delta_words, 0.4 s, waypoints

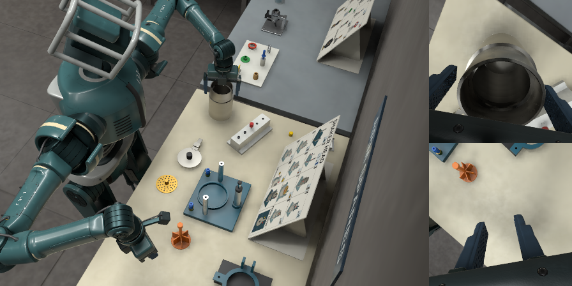R -132 1126 517, 22 96 14, 54 0 -84, 36. L 70 1310 1255, -1 100 0, 100 1 -6, 110. Base. Camera 2294, 3 79 61, 100 -3 0

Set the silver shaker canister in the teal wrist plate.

R right 0 L right 0 tipaway 0 close 40 B500500500
